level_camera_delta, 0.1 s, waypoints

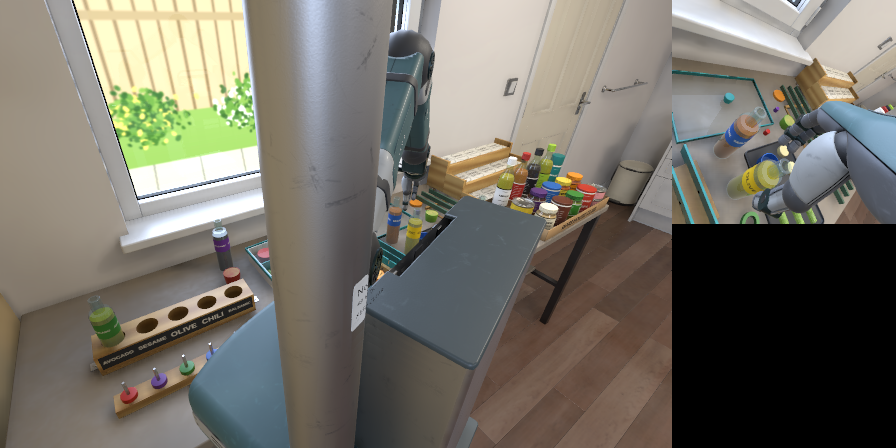R 239 512 971, -1 100 0, 38 1 92, 62, tips 15 8 125, 21 85 126, 4 85 125. Base. Camera 1518, 1 53 85, 100 -2 0

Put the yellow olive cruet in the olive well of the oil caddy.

R539508520501504500501t500500500i500500500m500500500
